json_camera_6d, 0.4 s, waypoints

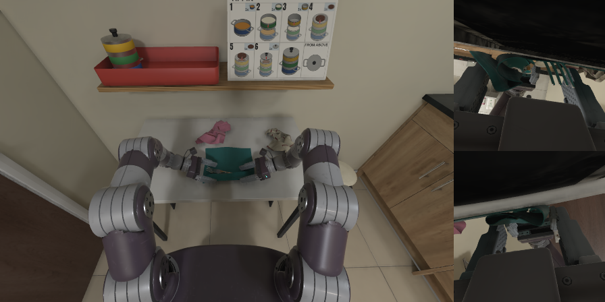R 75 108 798, -89 31 33, 1 73 -68, 60. L -63 103 804, 89 30 33, 0 -74 67, 85. Base. Head 0 48. Camera 690, 0 -67 -74
{"right": {"position": [0.075, 0.108, 0.798], "rotation": [0.455, 0.603, 0.655, 0.005, 0.734, -0.679], "gripper": 0.060}, "left": {"position": [-0.063, 0.103, 0.804], "rotation": [-0.448, 0.602, 0.661, 0.000, -0.739, 0.673], "gripper": 0.085}, "base": [0.000, 0.000, 0.000], "head": [-0.001, 0.838]}

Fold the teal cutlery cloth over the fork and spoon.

{"right": {"position": [0.075, 0.112, 0.802], "rotation": [0.455, 0.603, 0.656, 0.005, 0.735, -0.679], "gripper": 0.060}, "left": {"position": [-0.063, 0.106, 0.807], "rotation": [-0.448, 0.603, 0.660, 0.000, -0.739, 0.674], "gripper": 0.085}, "base": [0.000, 0.000, 0.000], "head": [-0.002, 0.838]}
